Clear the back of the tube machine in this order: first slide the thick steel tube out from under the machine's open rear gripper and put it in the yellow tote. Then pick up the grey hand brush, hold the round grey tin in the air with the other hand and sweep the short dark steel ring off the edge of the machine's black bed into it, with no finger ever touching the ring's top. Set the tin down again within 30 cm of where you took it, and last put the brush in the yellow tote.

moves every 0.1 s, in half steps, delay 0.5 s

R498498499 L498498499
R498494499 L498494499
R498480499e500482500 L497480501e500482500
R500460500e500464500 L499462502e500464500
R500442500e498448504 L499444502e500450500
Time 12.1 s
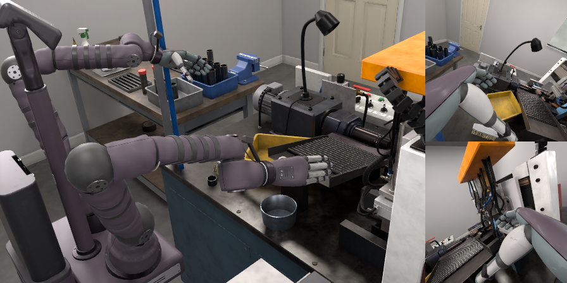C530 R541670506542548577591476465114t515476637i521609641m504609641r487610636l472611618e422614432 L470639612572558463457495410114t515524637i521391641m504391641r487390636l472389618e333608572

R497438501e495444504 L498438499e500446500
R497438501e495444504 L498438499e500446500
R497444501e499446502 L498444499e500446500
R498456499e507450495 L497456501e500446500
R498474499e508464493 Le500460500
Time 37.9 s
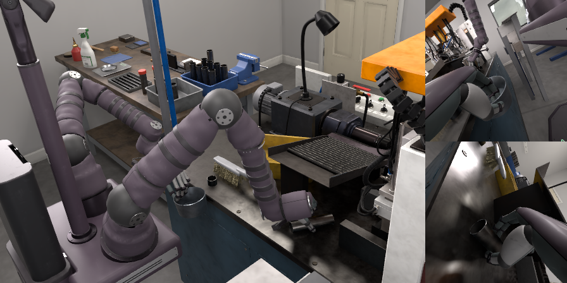C530 R551743526543589517484489598030t515518640i523561640m507564640r491532568l478532561e488615488 L437746578519590460432541561000t515465639i519450641m505456639r488456636l473448619e347647638

Lr500502499l499500500
Rr500501497l500501497
R496492495
R490484492r500501498l499501498
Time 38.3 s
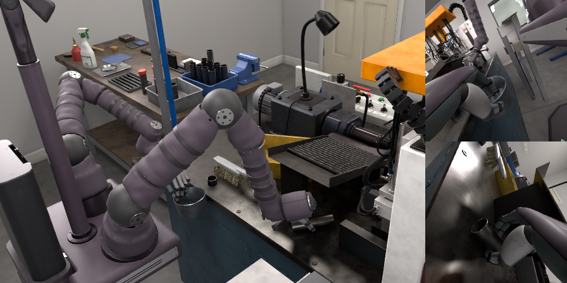C530 R551743526543589517484489598029t515518639i524561640m506564640r491533563l478533556e488615488 L437746578519590460432541561000t515465639i519450641m505456639r488456636l473448619e347647638

R479468488
R468454487r500502499l499501499e464462483
R453446499498504499500t501524495i497487496m500488496
R435446519498508499500t501527493i497486495m500486495
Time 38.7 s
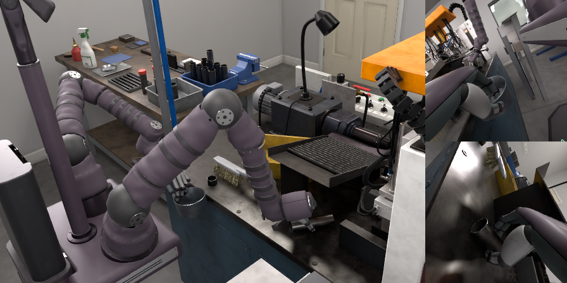C530 R551743526543589517484489598029t515518639i524561640m506564640r491535559l478534553e488615488 L437746578519590460432541561000t515465639i519450641m505456639r488456636l472447620e347647638

R418450542496512500500t502530492i497484494m500485494
R403454561495516502500t502531491m500485494
R395454570493518501500
R391456575493520501500
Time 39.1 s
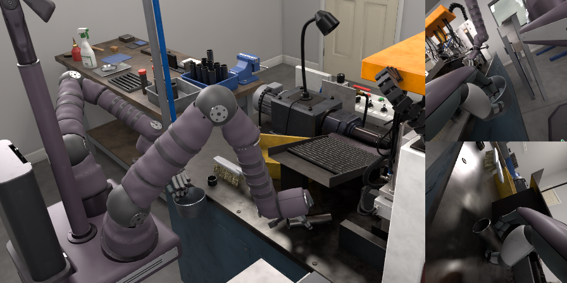C530 R547737524543589517484489598029t515518639i524561640m506564640r491537558l477535552e483609485 L437746578519590460432541561000t515465639i519450641m505456639r488456636l472447620e347647638

R392458576493520501500
R395458575493520501500
R403460577495516502500
R414462583496514500500
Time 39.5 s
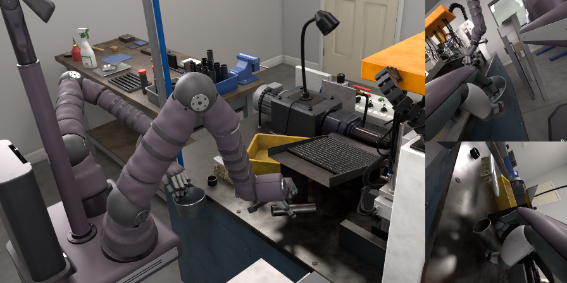C530 R534730531545589512491491599028t515518639i524560640m507564640r491537558l477535552e474602484 L437746578519590460432541561000t515465639i519450641m505456639r488456636l472447620e347647638

R431466588496512500500
R448470595
R468474601 Li500520490m500506496
R484478603
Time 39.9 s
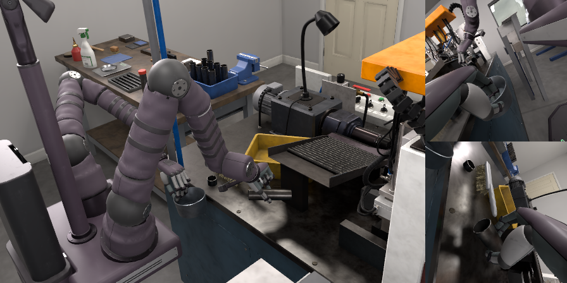C530 R515722546545589502504495600028t515519639i524560640m507564640r491537558l477535552e456593491 L437746578519590460432541561000t515465639i519450641m505456639r488456636l472447620e347647638

R504484609502498501500 Li497517491
R520488614504494500500 Lt495466486i493507497m500503499
R534492617504490500500 Li494508496m500502499r501504498
R542492619504488500500 Li498515493m500504498
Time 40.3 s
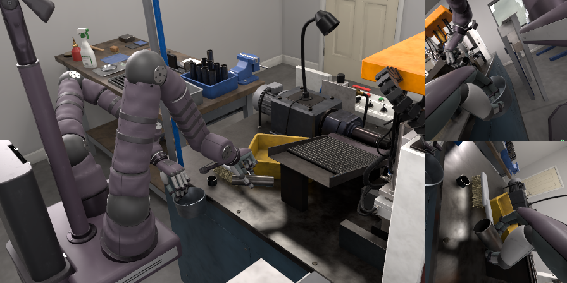C530 R506718559545589498509498600028t515519639i524560640m507564640r491537558l477535552e445591500 L437746578519590460432541561000t515465639i519450641m505456639r488456636l472447620e347647638

R546494616504488500500 Lt498471487i498520489m500507496
R549494614504490500500
R556496606504492500500
R563498598503496499500 Li497518491m501505497l500502499
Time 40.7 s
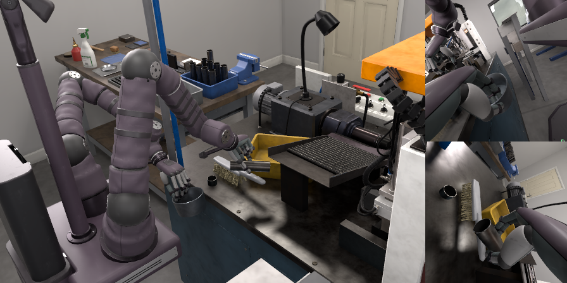C530 R507715581545589500506497600028t515519639i524560640m507564640r491537558l477535552e441595514 L437746578519590460432541561000t514465639i521449642m504455639r487455636l472446620e347647638

R578502579501504498500
R591508559498514499500
R590508536496520500500
R575508518496518500500 Lt499470487
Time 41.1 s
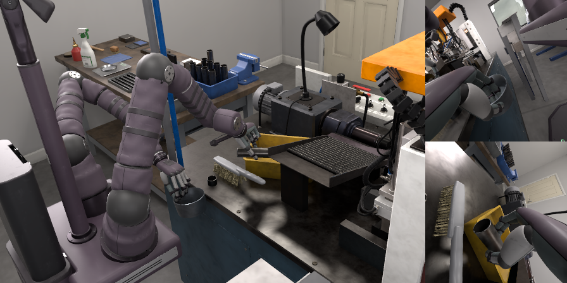C530 R516715601545589504500495600028t515519639i524560640m507564640r491537558l477535552e449602523 L437746578519590460432541561000t514466639i522450641m503456638r487455636l472446620e347647638

R546502507496512498500
R522500501
hold
R502498496501502498500
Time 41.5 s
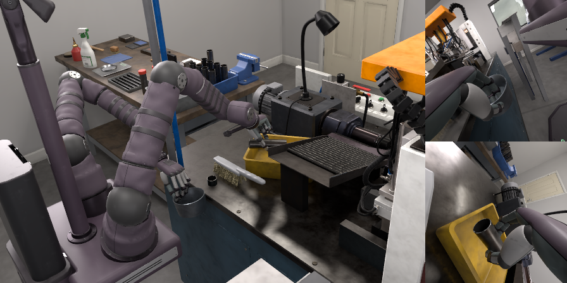C530 R528716612545589501504496600028t515519639i524560640m507564640r491537558l477535552e453609531 L437746578519590460432541561000t514465639i522450641m504456638r487455636l471446620e347647638

hold
hold
Lt500470487
R499500497
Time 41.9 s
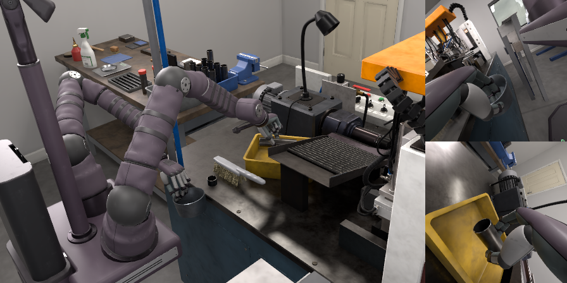C530 R536717614545589496511499599028t515519639i524560640m507564640r491537558l477535552e455616537 L437746578519590460432541561000t514465639i522450641m504456638r487455636l471446620e346647637

R502510496
R506524497
R512546495
R516564495
R518574492
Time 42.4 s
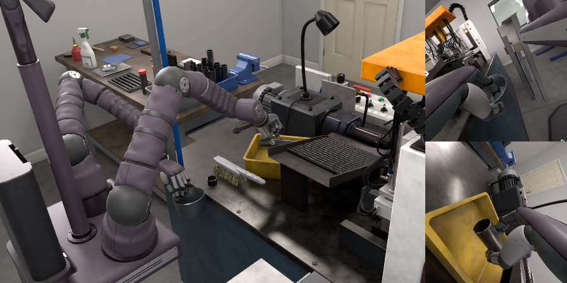C530 R536717614545589496512498599028t515519639i524560640m507564640r491537558l477535552e454616538 L437746578519590460432541561000t514465639i522450641m504456638r487455636l471446620e346647638

R517572493
R515564494 Lt501470487m501505498l501502500
R512554495
R507542495
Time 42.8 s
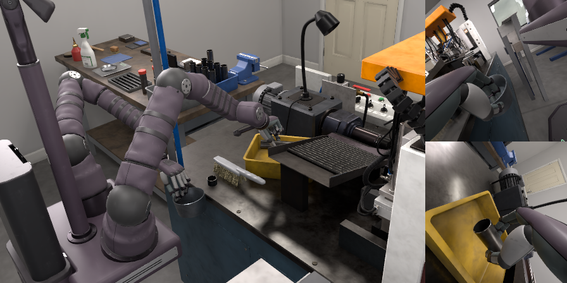C530 R537721614545589496512498599028t515519639i524560640m507564640r491537558l477535552e456618539 L437746578519590460432541561000t514465639i522450641m504456638r487455636l471446620e347647638

R504530497
R501522498
R501514498t501520496i498490497m499489496
Rt500505499i500498499m500497499
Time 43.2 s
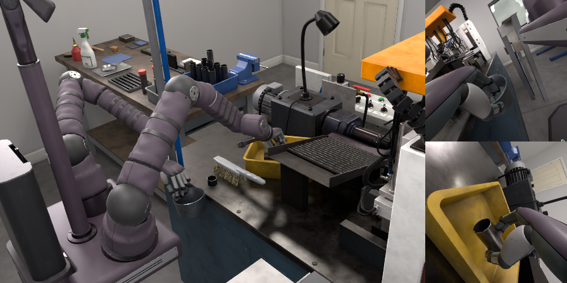C530 R540733613545589496512498599028t515519639i524560640m507564640r491537558l477535552e460626542 L437746578519590460432541561000t514465639i522450641m504456638r487455636l472446620e346647637

Rt500499500i500501500m500501500
Rt500497500i500503500m500504500
Rt500495500i500508500m500507500r500499501l500499501
Rt500488500i500516500m500513500r500498506l501498505
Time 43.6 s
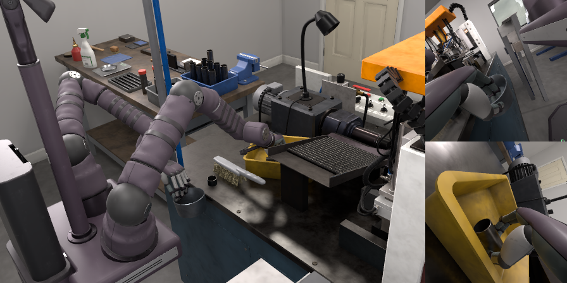C530 R541741613545589496512498599028t515519639i524560640m507564640r491537558l477535552e463630544 L437746578519590460432541561000t514465639i522450641m505456639r488455636l472446620e346647638

Ri500515500m500509500r500496508l500499506 Lt502470487i497519490l500503499
R499500497t500495500i500507500m500504500r500497508l500499507
Rt500501500r500498506l500499505
Ri500498500l501498504
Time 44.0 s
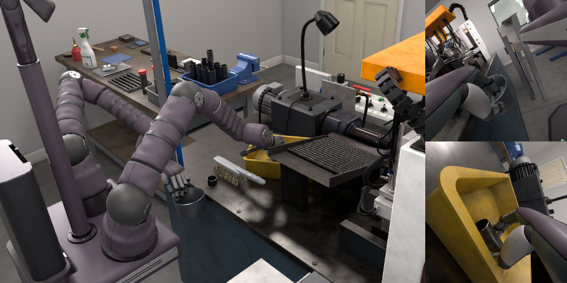C530 R541741613546589496512498599035t515515640i524564641m507567640r491537558l477535552e463631544 L437746578519590460432541561000t514465639i522450641m505456639r488455636l472446620e346647638

Rr500500502l501499503 Li501521489r500502499
Rt500501500r500500501
Rr500500501l500500501
Li504521489m500506497l500499501
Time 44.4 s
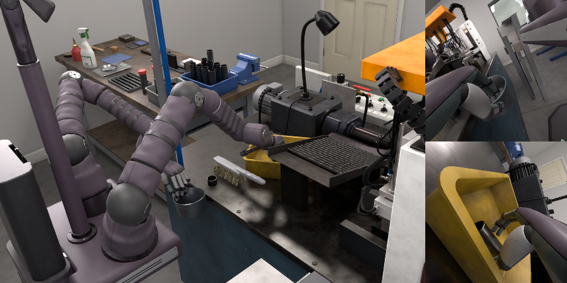C530 R541741613546589496512498599058t515505640i524579641m507577641r491533566l477534558e463631544 L437746578519590460432541561000t515465639i519450641m505456639r488456636l472448620e346647638

hold
hold
R499490497 Lt500472488l500501500
R497478496
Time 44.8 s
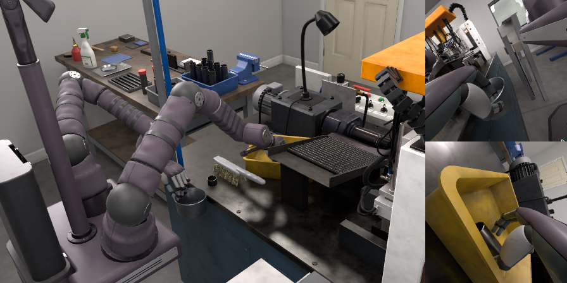C530 R541741613546589496512498599055t515507640i524577641m507576641r491532569l478532562e463631544 L437746578519590460432541561000t515464639i515451640m504455639r487456636l472449619e346647638

R495458497
R490440497501500503500
R487430495508498507500 Lt499472488i501521489l500502499
R482430490514498512500
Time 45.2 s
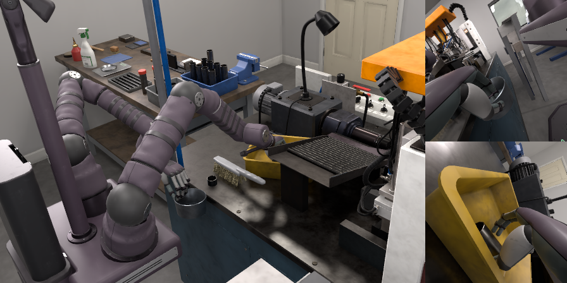C530 R541741613546589496512498599054t515507640i524577641m507576641r491532570l478532563e463631544 L437746578519590460432541561000t516464639i517450641m504456639r487456636l472448620e346647638

R481436485522496519500 Lt498472488i500520490m501505497
R476440482529494525500 Lt495471488i497517492
R472444480534496525500
R468446480536498522500
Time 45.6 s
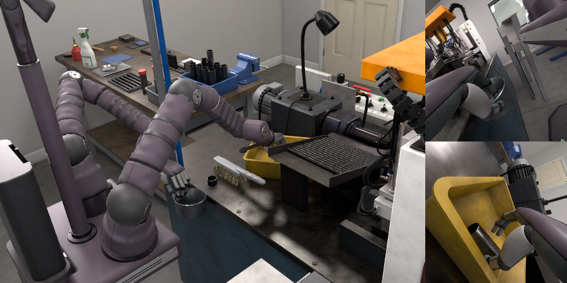C530 R540734613545589497512498599054t515507640i524577641m507576641r491532570l478532563e462625541 L437746578519590460432541561000t516464639i517450641m504456639r487456636l472448620e346647638

R456452480535504515500 Lt494472488i498519490r501503499
R447462480535510508500e522476427
R434472482533516502500e495472459 Li499521489
R430482482530524496500e475472487
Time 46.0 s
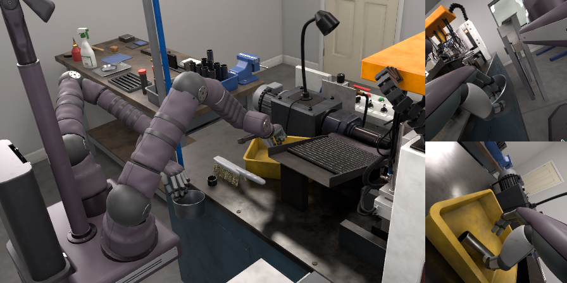C530 R536725611535593509510487599054t515507640i524577641m507576641r491532570l478532563e472616524 L437746578519590460432541561000t519464639i521450641m504456639r487455636l472449620e346647638

R423488483527528492500e459472512
R418492483526534487500e452478529
R418494483523536487500 Lt493472488i498520490l501500500
R422496485517536489500
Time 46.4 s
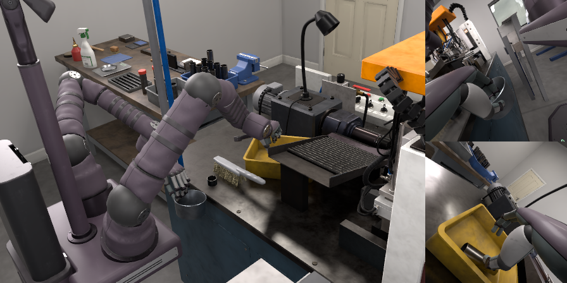C530 R529718610528593526514470594054t515507640i524577641m507576641r491532570l478532563e477613512 L437746578519590460432541561000t518464639i520449641m504456639r487456636l472449620e346647638

R430498487512534495500 Lt493473488i500522489
R435498490506530501500 Lt495474488i503524486m501506496
R443498492502528508500
R450498495499526515500 Lt494473488i499520489r501504498
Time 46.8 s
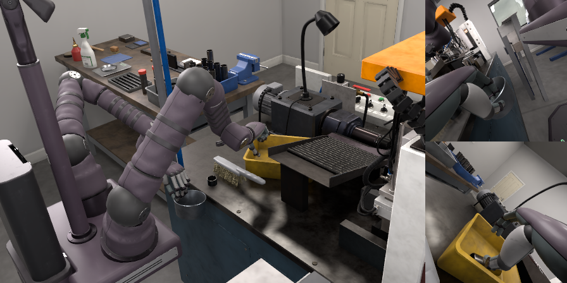C530 R516715608538585537528451583054t515507640i524577641m507576641r491532570l478532563e470607513 L437746578519590460432541561000t518464639i520450641m504456639r487456637l472449620e347647638

R458498498495524522500 Lt494471487i497514493l500501500
R463498500489522528500
R468500501486518533500 Li499517492
R474500502483518539500
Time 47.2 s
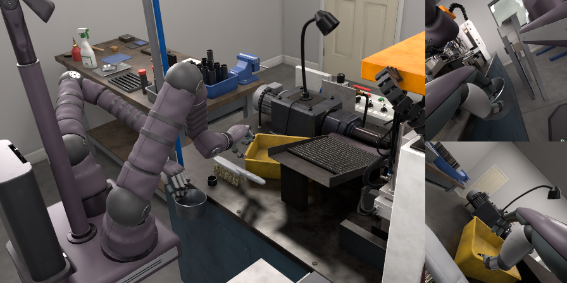C530 R504714606547581535542445572054t515507640i524577641m507576641r491532570l478532563e463606519 L437746578519590460432541561000t517465639i521451641m505455639r487454637l473448620e347647638

R476500503484516541500
R477500504484516541500
R480500503486512538500 Lt493472488m500506497r501506497
R485498503490510531500
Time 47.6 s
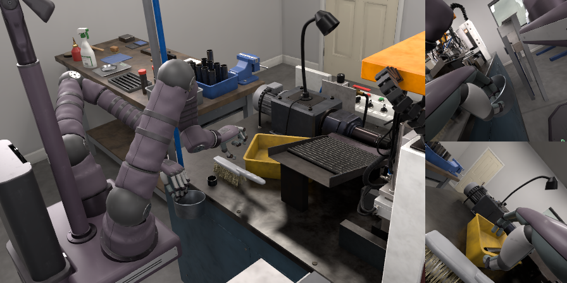C530 R497715605540588525558454567054t515507640i524577641m507576641r491532570l478532563e459604519 L437746578519590460432541561000t516464639i520450641m505455639r487455637l473448620e347647638

R490498501494506519500
hold
hold
hold
